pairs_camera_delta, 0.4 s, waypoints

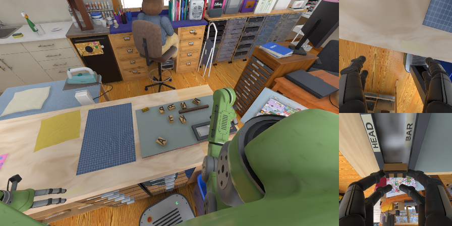R 352 47 757, 44 47 77, -24 -76 60, 45, tips 18 -30 147, 18 31 147, -18 16 144, -18 -16 143. L -499 360 496, 0 63 78, 90 -34 27, 126, tips 18 74 147, 18 -74 147, -18 -74 147, -18 74 147. Base. Head -26 51. Camera 702, 0 -62 -78

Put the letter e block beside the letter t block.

R: position x=-1 y=+12 z=+15 rotation rx=-2.6 ry=-0.5 rz=-1.5 grip=-14 thumb thumb_x=+0 thumb_y=+11 thumb_z=-2 index index_x=+0 index_y=-16 index_z=-3 middle middle_x=+0 middle_y=+0 middle_z=+0 ring ring_x=+0 ring_y=+0 ring_z=+0 | L: position x=+0 y=+0 z=+0 | base forward=+0 left=+0 turn_left=+0.0
